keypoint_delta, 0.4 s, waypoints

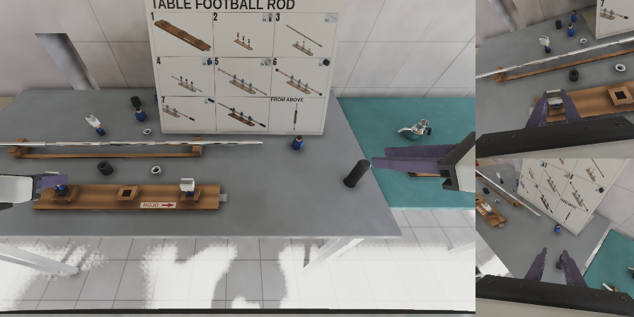R 332 366 288, -41 71 58, 82 0 57, 38. L -486 464 295, -8 77 63, 99 11 0, 31. Base. Head 0 52. Camera 1352, 0 79 62, 100 0 0

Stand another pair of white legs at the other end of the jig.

R500500500 L487509486485481516547492516 B500500500 E500500
